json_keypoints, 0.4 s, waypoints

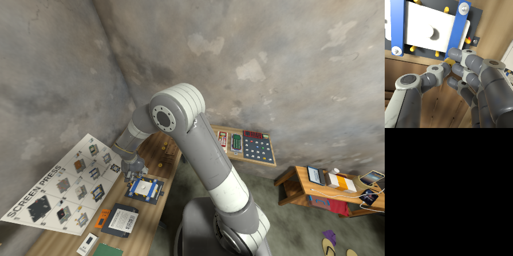R 344 459 83, -2 10 -99, 7 99 10, 1, tips 0 -9 175, 30 7 177, 0 15 179, -30 7 177. Base. Camera 19 153 831, 67 -3 -74, -5 -100 0
{"arm": {"points": [346.2, 447.6, 202.3, 342.8, 448.9, 81.8, 344.3, 469.9, 83.9], "thumb": [0.0, -9.0, 174.7], "index": [30.3, 7.3, 176.8], "middle": [0.0, 15.5, 179.2], "ring": [-30.3, 7.4, 176.8]}, "base": [0.0, 0.0, 0.000]}

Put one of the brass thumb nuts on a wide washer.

{"arm": {"points": [334.0, 450.4, 202.0, 332.9, 454.2, 81.7, 348.3, 466.8, 83.6], "thumb": [0.0, -3.6, 172.7], "index": [30.3, 7.2, 176.8], "middle": [0.0, 8.0, 176.4], "ring": [-30.3, 7.8, 176.9]}}
